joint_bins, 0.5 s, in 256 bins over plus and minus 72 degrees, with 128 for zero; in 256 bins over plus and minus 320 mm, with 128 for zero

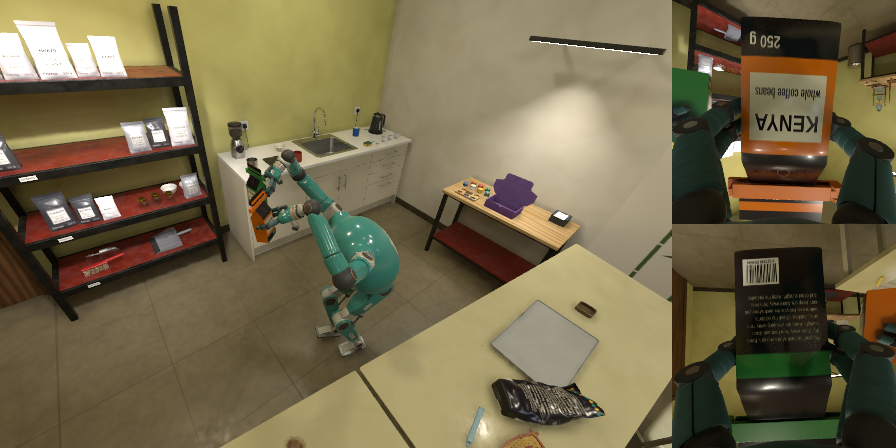R joints 156 76 -64 93 -80 80 120, 534 -123 511, 72 45 -53, -53 85 0, 76, tips 0 -49 145, 12 45 147, -12 45 147. L joints 152 78 -60 99 -83 76 124, 529 118 503, 75 -47 -47, 53 85 -1, 77, tips 0 50 145, 12 -45 147, -12 -45 146. Torso joints 340. Base. Camera 602 1130 1227, -29 -75 -59, -95 31 8

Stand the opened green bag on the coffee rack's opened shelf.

128 128 128 128 128 128 128 125 128 128 128 128 128 128 128 128 128 128 128 128 128 128 128 128 127 128 128 128 128 128 128 128 128 128 128 185 141 133
